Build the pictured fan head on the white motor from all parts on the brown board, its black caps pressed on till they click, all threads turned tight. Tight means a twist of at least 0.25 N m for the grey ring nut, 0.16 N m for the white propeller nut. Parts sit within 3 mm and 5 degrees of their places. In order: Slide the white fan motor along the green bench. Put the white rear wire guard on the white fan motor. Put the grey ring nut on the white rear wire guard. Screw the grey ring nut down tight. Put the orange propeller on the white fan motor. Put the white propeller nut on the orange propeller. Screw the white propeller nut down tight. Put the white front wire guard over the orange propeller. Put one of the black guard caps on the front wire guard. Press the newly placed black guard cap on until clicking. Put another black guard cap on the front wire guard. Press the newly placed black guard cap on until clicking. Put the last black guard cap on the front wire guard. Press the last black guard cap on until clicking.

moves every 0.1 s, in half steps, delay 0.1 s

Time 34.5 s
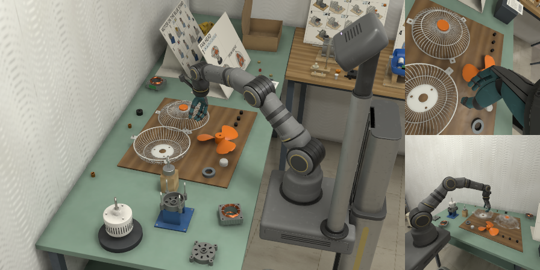C536 R491787672450582471567558546027t513519604i518559605m503559605e545721611

R518578528492534503500
R508568513
R501544504
R500522500
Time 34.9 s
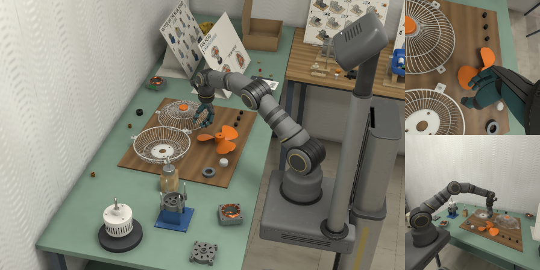C536 R494800677443579478574561528028t513519605i518559605m503559605e544726615

hold
hold
hold
hold
